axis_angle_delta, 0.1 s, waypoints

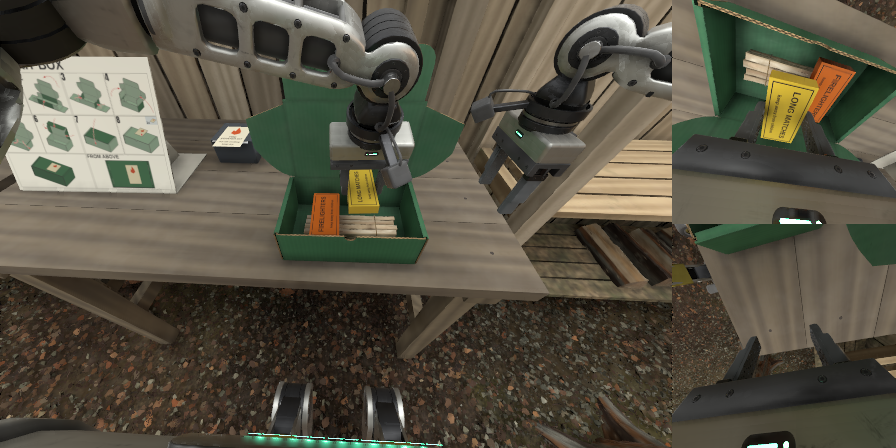R 440 -270 949, 0 0 -100, 100 2 0, 70. L 440 -29 951, 25 2 -97, -7 100 0, 50. Base. Head 3 48. Camera 118 3 1210, 66 3 -75, 4 -100 0

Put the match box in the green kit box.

right position: 0.0 0.1 0.0; rotation: 0.01 0.21 0.98 0.8
left position: 0.2 -3.3 -0.4; rotation: -0.14 -0.21 -0.97 2.2; gripper: 4.6
base: 0.0 0.0 0.0
head: -0.1 -0.2
